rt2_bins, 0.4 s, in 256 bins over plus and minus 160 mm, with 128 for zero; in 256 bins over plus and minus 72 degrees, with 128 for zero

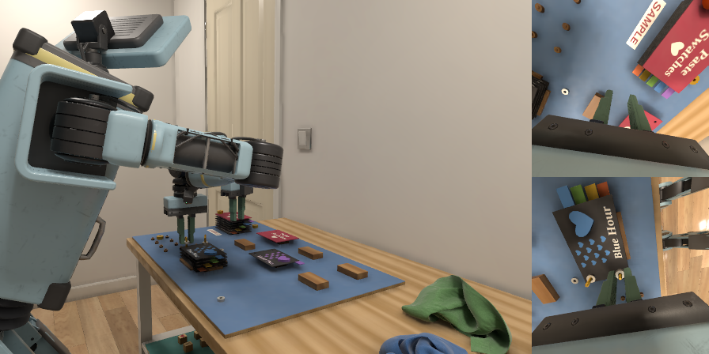R 329 42 67, 0 0 -100, -100 2 0, 15. L 543 146 88, 0 1 -100, 93 36 0, 28. Base. Camera -22 -947 358, 52 85 -11, 85 -53 1

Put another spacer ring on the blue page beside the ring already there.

0 128 128 121 128 128 128 191 128 128 128 128 128 128 190 128 128 128
